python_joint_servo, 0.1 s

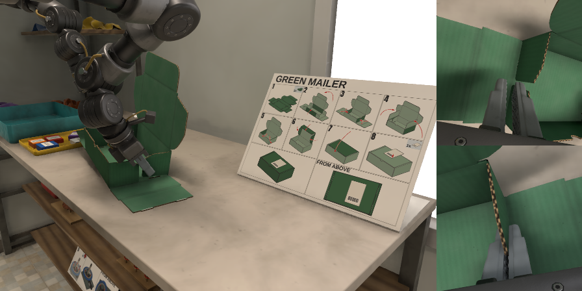R joints 85 -1 -131 113 -67 -51 42, 463 -80 31, 55 3 -83, -19 -97 -16, 2. L joints 102 42 -123 123 -43 -17 -25, 492 205 148, 28 -29 -91, -17 -95 25, 9. Torso joints 801. Base. Camera 22 -817 354, 65 70 -29, 73 -69 0
right.servo_j([1.491, -0.017, -2.280, 1.977, -1.176, -0.885, 0.732])
right.gripper.move(0.002)
left.servo_j([1.780, 0.730, -2.141, 2.139, -0.754, -0.297, -0.438])
left.gripper.move(0.009)
torso.move(0.801)
base.move(0.000, 0.000, 0.000)

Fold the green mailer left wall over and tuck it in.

right.servo_j([1.453, 0.045, -2.258, 1.971, -1.115, -0.942, 0.648])
right.gripper.move(0.000)
left.servo_j([1.766, 0.888, -2.149, 2.069, -0.675, -0.240, -0.643])
left.gripper.move(0.000)
